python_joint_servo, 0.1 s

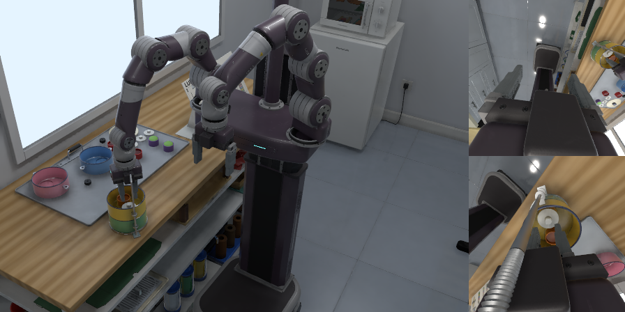R joints 13 28 47 85 1 19 -69, 415 -272 131, 1 1 -100, 81 -58 0, 32. L joints -21 13 11 101 0 55 21, 410 57 387, 0 0 -100, 0 -100 0, 94. Torso joints 880. Base. Camera 1352 652 1174, -72 -41 -56, -51 86 4
right.servo_j([0.235, 0.494, 0.822, 1.485, 0.023, 0.335, -1.206])
right.gripper.move(0.032)
left.servo_j([-0.360, 0.220, 0.198, 1.767, 0.000, 0.957, 0.360])
left.gripper.move(0.094)
torso.move(0.880)
base.move(0.000, 0.000, 0.000)

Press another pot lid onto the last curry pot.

right.servo_j([0.254, 0.370, 0.877, 1.620, 0.029, 0.271, -1.227])
left.servo_j([-0.359, 0.219, 0.198, 1.768, 0.000, 0.956, 0.360])
